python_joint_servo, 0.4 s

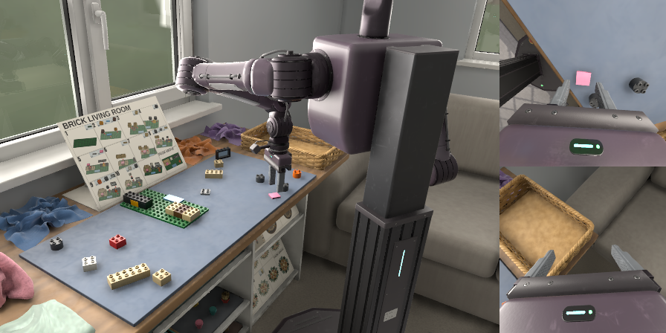R joints -22 4 10 135 -1 -72 12, 450 -315 157, 65 -18 -74, -26 -96 1, 110. L joints 83 34 -113 125 -71 -19 85, 298 110 55, 0 1 -100, 100 -6 0, 49. Torso joints 730. Base. Camera -782 768 683, 81 -42 -41, -45 -89 3
right.servo_j([-0.383, 0.076, 0.173, 2.357, -0.019, -1.260, 0.203])
right.gripper.move(0.110)
left.servo_j([1.457, 0.591, -1.979, 2.173, -1.232, -0.339, 1.483])
left.gripper.move(0.049)
torso.move(0.730)
base.move(0.000, 0.000, 0.000)

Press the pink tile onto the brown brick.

left.servo_j([1.457, 0.597, -1.981, 2.173, -1.230, -0.341, 1.476])
